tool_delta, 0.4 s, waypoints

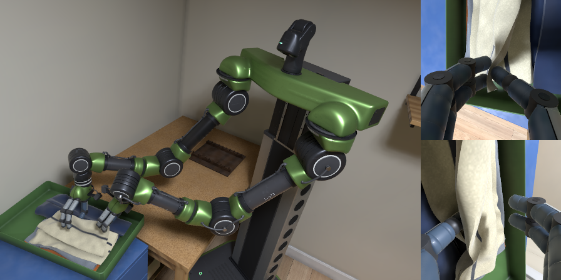R -399 859 709, -12 71 -70, -25 -70 -67, 40, tips 0 -29 145, 12 28 147, -12 28 146. L -267 814 676, -47 86 -18, 33 37 87, 0, tips 0 8 147, 12 -8 148, -12 -7 148. Base. Camera 939, 7 52 85, 99 -13 0

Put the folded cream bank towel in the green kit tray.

R398508493505484501501t500499500i500501500m500500500 L500500500t500472484i500523488m500523487 B500500500
